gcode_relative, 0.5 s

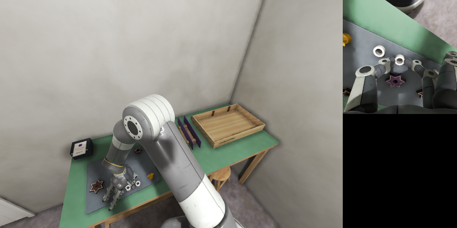R 397 348 31, 1 0 -100, -64 77 0, 22, tips 0 -25 175, 30 118 162, 0 21 177, -30 121 161. Base. Camera 25 144 854, 77 -11 -63, -15 -99 0

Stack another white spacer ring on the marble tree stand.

G91 G1 X1.4 Y-2.5 Z37.9 A0.0 B0.0 C0.0 S6.7
M100 (thumb) 0.0 1.2 0.4
M100 (index) 0.0 -9.7 8.1
M100 (middle) 0.0 -1.1 0.1
M100 (ring) 0.0 -9.1 7.3
